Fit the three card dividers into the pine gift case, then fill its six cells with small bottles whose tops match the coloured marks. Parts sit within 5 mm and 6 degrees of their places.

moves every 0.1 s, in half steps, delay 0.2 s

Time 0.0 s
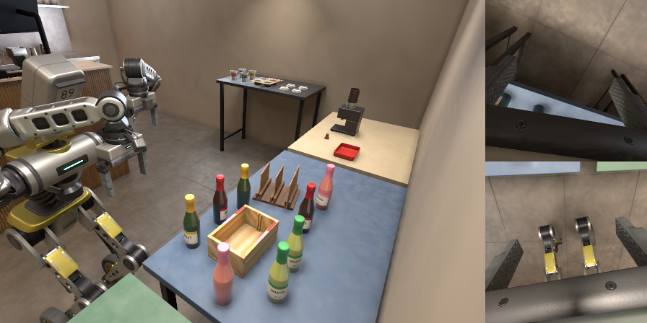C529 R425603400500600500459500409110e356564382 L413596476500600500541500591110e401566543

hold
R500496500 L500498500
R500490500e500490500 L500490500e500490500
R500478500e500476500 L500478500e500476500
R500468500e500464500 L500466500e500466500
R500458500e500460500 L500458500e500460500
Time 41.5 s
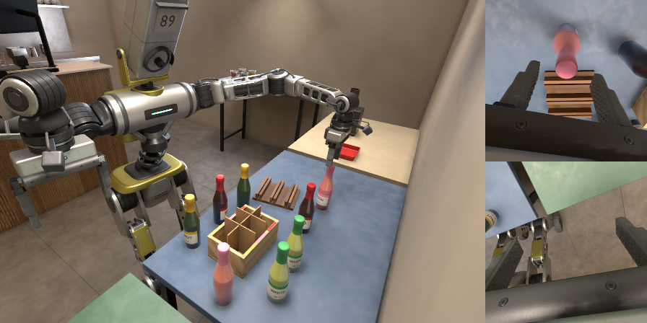C529 R422582348500600500431500428110e354546362 L585613457500600500439500421060e537555510

L499558499
L500540500
L500520500
hold
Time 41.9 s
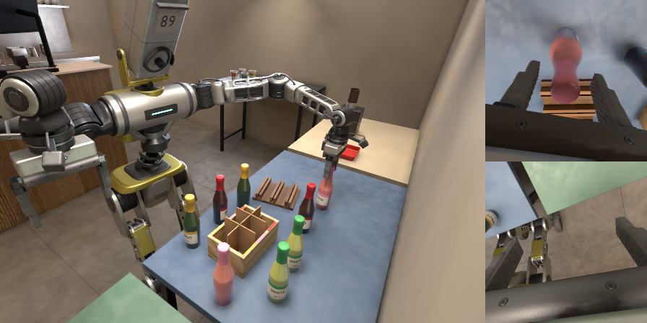C529 R422582348500600500431500427110e354546362 L585626457500600500439500421060e538559510

L500500500
L500500500500500500460
L500500500500500500460
L500500500500500500460
L500500500500500500473
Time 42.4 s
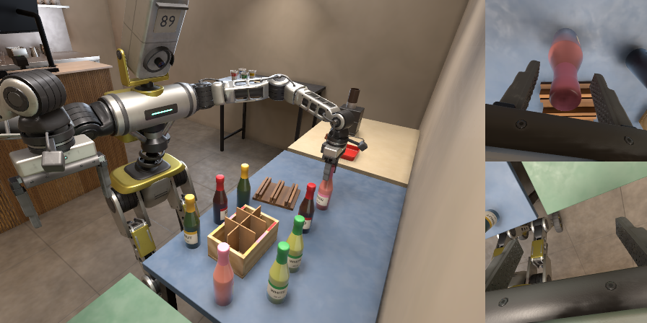C529 R422582348500600500431500427110e354546362 L585628456500600500439500421060e538560510

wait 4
L500488500
L497476500
L484458493
L466448487
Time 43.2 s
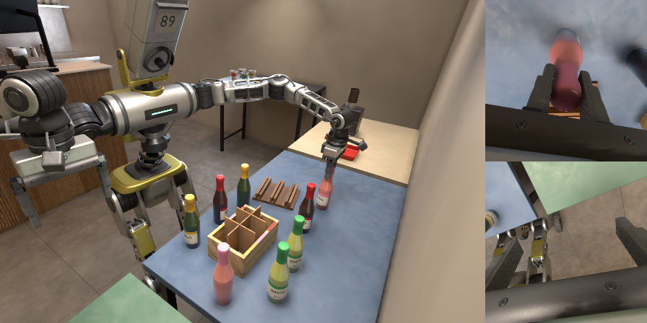C529 R422582348500600500431500427110e354546362 L585628457500600500439500421027e538560510

L443438479
L427434475
L417434471
L413440469e490466510
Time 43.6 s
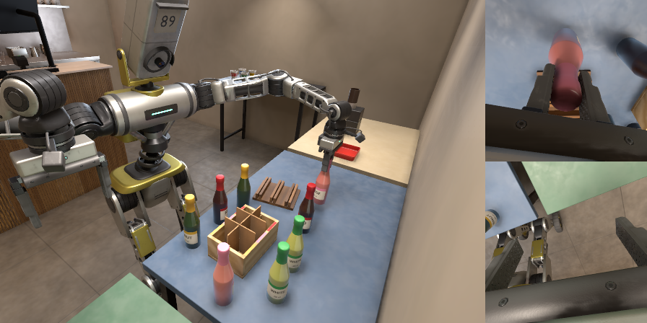C529 R422582348500600500431500428110e354546362 L578618454500600500439500421027e537556513

L412444468e492466500
L413446466e491468495
L412448462
L411452457
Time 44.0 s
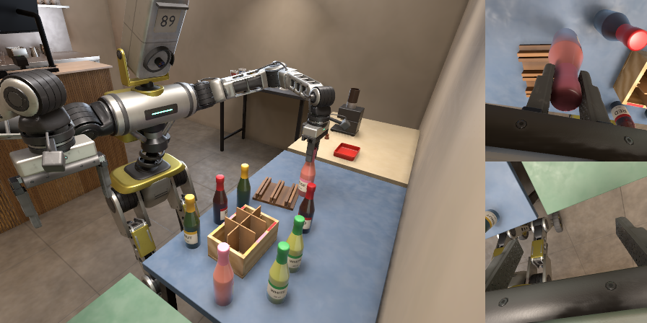C529 R422582348500600500431500427110e354546362 L560605448500600500439500421027e535549516

L411458454
L413464449
L413470444
L414476440500500500500e485466438
